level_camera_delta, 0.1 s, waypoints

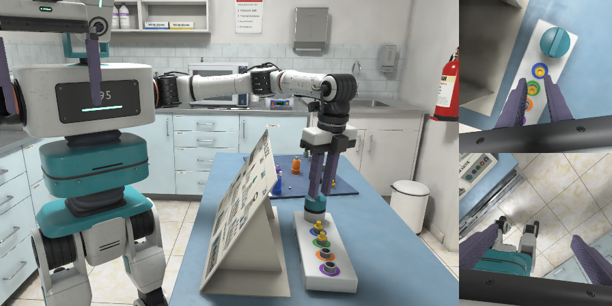R -310 91 592, 0 100 0, -78 0 -62, 128. L 228 334 758, -4 99 10, 90 0 44, 30. Base. Camera 495, 0 30 95, 100 -1 0

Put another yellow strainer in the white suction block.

R500499500500500500500 L500500550501500501500 B500500500
